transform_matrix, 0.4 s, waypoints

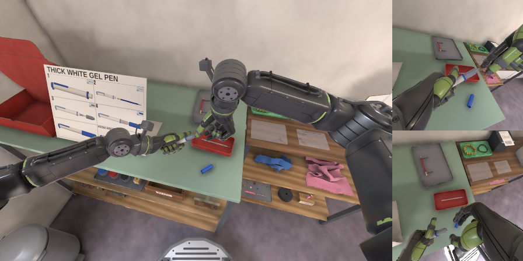R 426 -23 172, -11 57 -82, 43 -71 -55, 28, tips 15 25 124, 24 68 125, 6 69 125, -10 41 66, -21 39 59. L 412 35 79, -31 -73 -61, -95 24 19, 0, tips 54 -100 78, 23 -46 56, 5 -44 52, -12 -42 47, -29 -42 44. Base. Head 0 49. Camera 101 1 569, 66 0 -76, 0 -100 0
right matrix: 0.894 0.434 -0.110 0.426 0.415 -0.712 0.566 -0.023 0.167 -0.552 -0.817 0.172; gripper: 0.028; thumb: 0.015 0.025 0.124; index: 0.024 0.068 0.125; middle: 0.006 0.069 0.125; ring: -0.010 0.041 0.066; little: -0.021 0.039 0.059
left matrix: -0.003 -0.951 -0.309 0.412 -0.636 0.241 -0.734 0.035 0.772 0.194 -0.605 0.079; gripper: 0.000; thumb: 0.054 -0.100 0.078; index: 0.023 -0.046 0.056; middle: 0.005 -0.044 0.052; ring: -0.012 -0.042 0.047; little: -0.029 -0.042 0.044
base: 0.000 0.000 0.000
head: -0.001 0.854

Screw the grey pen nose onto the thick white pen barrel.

right matrix: 0.721 0.671 -0.176 0.422 0.660 -0.586 0.469 -0.028 0.211 -0.454 -0.865 0.165; ring: -0.010 0.040 0.065; little: -0.021 0.040 0.059
left matrix: 0.006 -0.983 -0.184 0.417 -0.770 0.113 -0.628 0.049 0.638 0.145 -0.756 0.076; index: 0.023 -0.047 0.055; middle: 0.005 -0.046 0.052; ring: -0.012 -0.043 0.046; little: -0.029 -0.043 0.043
head: -0.002 0.853
